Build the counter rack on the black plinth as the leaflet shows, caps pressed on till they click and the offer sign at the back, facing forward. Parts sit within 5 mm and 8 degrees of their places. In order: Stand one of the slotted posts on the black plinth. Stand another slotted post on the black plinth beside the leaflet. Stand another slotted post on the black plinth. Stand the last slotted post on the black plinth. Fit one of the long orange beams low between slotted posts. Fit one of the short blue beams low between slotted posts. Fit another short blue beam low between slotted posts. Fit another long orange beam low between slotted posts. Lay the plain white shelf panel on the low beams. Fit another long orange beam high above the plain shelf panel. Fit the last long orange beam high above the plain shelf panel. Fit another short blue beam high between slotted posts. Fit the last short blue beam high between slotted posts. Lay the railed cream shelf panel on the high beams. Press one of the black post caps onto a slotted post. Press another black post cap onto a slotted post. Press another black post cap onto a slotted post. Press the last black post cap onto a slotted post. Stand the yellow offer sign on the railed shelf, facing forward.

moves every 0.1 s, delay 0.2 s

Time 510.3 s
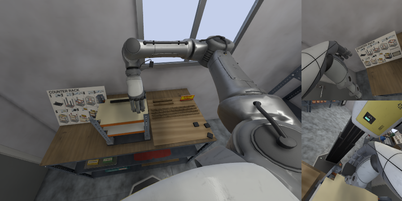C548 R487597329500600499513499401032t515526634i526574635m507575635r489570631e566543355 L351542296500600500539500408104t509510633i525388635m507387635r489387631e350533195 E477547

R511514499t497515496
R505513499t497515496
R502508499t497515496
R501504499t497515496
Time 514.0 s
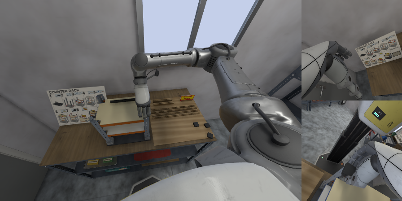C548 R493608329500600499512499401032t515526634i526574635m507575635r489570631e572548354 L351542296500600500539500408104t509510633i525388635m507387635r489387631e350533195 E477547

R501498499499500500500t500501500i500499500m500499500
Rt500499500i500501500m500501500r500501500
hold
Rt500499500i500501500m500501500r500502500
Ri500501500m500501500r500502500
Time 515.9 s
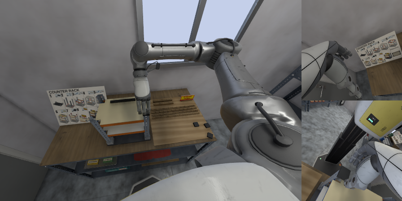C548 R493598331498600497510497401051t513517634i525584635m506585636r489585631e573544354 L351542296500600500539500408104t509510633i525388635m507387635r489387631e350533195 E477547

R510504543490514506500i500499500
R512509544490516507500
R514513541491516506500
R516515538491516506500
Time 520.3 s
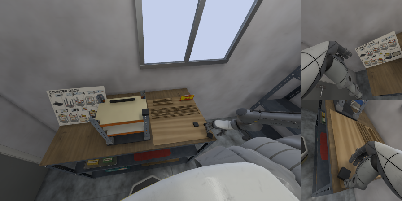C548 R614676332500600499412500547050t513518634i525584635m506584635r489585631e647555274 L351542297500600500539500408104t509510633i525388635m507387635r489387631e349534196 E477547

R499519502
R499519500
R499517500500500499500
R499513499
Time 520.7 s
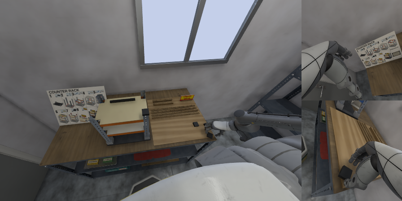C548 R613681333499600500412500547050t513518634i525584635m506584635r489585631e647560274 L351542297500600500539500408104t509510633i525388635m507387635r489387631e349534196 E477547

R500507499
hold
Ri500501500
Rt500502500i500498500m500498500r500498500
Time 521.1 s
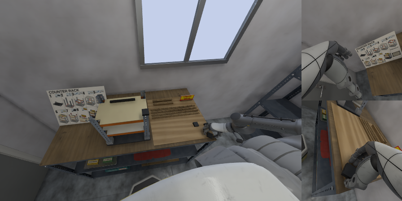C548 R613687333500600500412500547050t513518634i525583635m506584635r489585631e646566274 L351542297500600500539500408104t509510633i525388635m507387635r489387631e349534196 E477547

Rt501505500i500495500m500495500r500495500
Rt501508500i500491500m500491500r500491500
Rt502510500i500489500m500490500r500493500
Rt500504499i500497499m500500499r500495500
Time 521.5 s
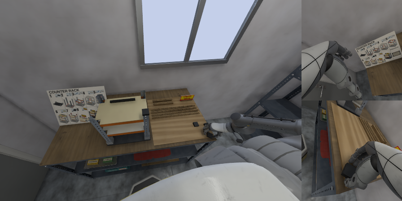C548 R613687333500600500412500547044t514521634i525582636m506580635r489581632e647566274 L351542297500600500539500408104t509510633i525388635m507387635r489387631e349534196 E477547

Rt501510498i499496499m500499499r500497500
Rt501516496i499493498m500496498
Rt501515497i499491499
Rt500513497i499490499m500493499r500498500
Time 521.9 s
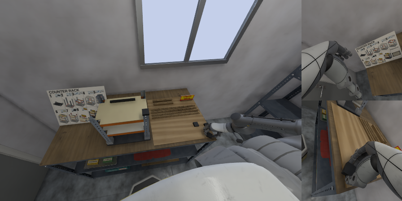C547 R613687333500600500412500547034t515527634i525577635m506577635r489574631e647566274 L351542297500600500539500408104t509510633i525388635m507387635r489387631e349534196 E477547

Rt500513497i499490498
R501499499t500514497i499489498m500492499r500498500
R501495499t500514497m500493498
R501490499t500515496i500491498
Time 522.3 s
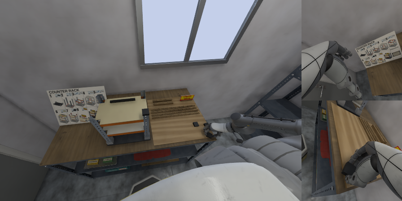C547 R613687333500600500412500547032t515528634i525577635m506577635r489572631e647566274 L351542297500600500539500408104t509510633i525388635m507387635r489387631e349534196 E477547

R501483499t500516496
R500478499t500516496
R499476499t500516496
R499478499t500516496
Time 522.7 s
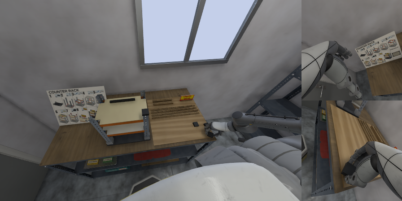C548 R613682333500600500412500548032t515527634i525576635m506576635r489571631e647562274 L351542297500600500539500408104t509510633i525388635m507387635r489387631e349534196 E477547

R500486499t500516496
R500494499t500516496
Rt500516496
Rt500516496
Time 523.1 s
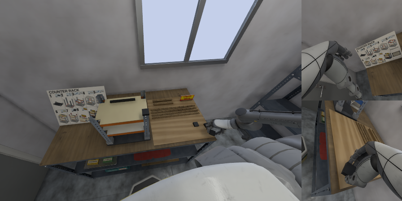C548 R613675333501600500412501548032t515527634i525576635m506576635r489571631e648554274 L351542297500600500539500408104t509510633i525388635m507387635r489387631e349534196 E477547

Rt500516496
Rt500516496
Rt500516496
Rt500516496
Rt500516496
Rt500516496
Rt500516496
Rt500516496
R495494499500501501500t500516496
R488486501500501503500t500516496e499489506
R478477504500502505500t500516496e499486506
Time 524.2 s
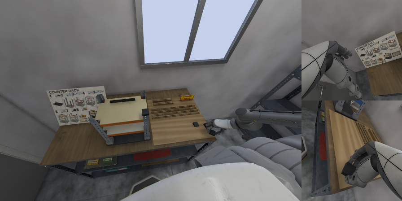C548 R613675333500600500412500547032t515527634i525576635m506576635r489571631e647554274 L351542297500600500539500408104t509510633i525388635m507387635r489387631e349534196 E477547

R467471508499503508500t500516496e498484506
R460469508498503510500t500516496e499490501
R457468509498502511500t500516496e500497498 Le500499500
R455468508498502512500t500516496e502506493
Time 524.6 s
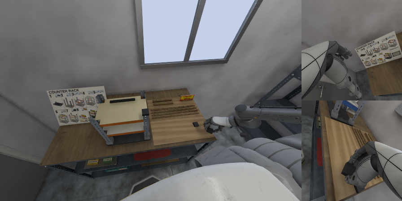C548 R604667335494600499414495550032t515527634i525576635m506576635r489571631e647548276 L351542297500600500539500408104t509510633i525388635m507387635r489387631e349534196 E477547

R455468508497501514500t500516496e501508497
R454469507497499515500t500516496e501514499
R453469509496498514500t500516496e500518501
R453471509496496514500t500516496e500522504
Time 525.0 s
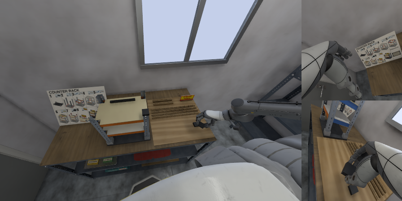C547 R585654339477597496417483553032t515527634i525576635m506576635r489571631e647548275 L351542297500600500539500408104t509510633i525388635m507387635r489387631e349533196 E477547

R452472508496494514500t500516496e497524511
R452471507496492514500t500516496e496529512
R451471507495491512500t500516496e493532517
R451472506496489510500t500516496e490528525
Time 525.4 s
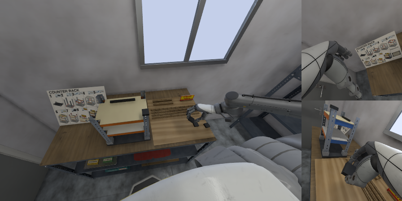C548 R565642342460591489418470550032t515527634i525576635m506576635r489571631e647555278 L351542297500600500539500408104t509510633i525388635m507387635r489387631e349533196 E477547

R450472506497487509500t500516496e486525533
R449472506497485507500t500516496e483521539
R448472505498484504500t500516496
R448473504500484501500t500516496
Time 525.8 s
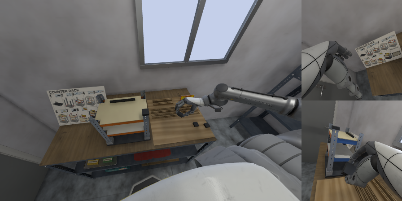C548 R544630344450583476416461539032t515527634i525576635m506576635r489571631e643566288 L351542297500600500539500408104t509510633i525388635m507387635r489387631e349533196 E477547

R447473502502485499500t500516496
R446473501504486497500t500516496
R446473500506487495500t500516496
R445473499507488494500t500516496
